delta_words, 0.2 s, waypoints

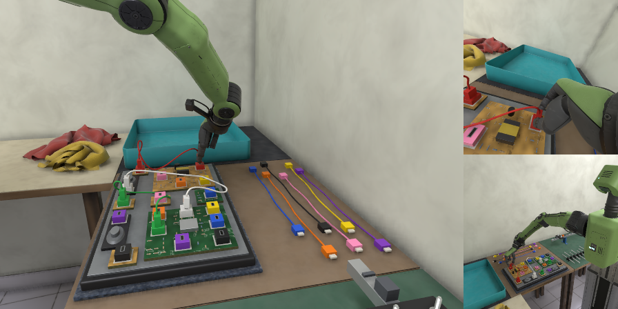R -95 285 833, -32 95 4, -6 -6 100, 5, tips 15 33 124, 16 61 125, 7 45 62, -10 43 56. Base. Camera 359, 0 32 95, 100 1 0

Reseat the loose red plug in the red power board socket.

R right 1 down 3 near 3 tipaway 1 close 5t506534484i505468484r500500500 B500500500
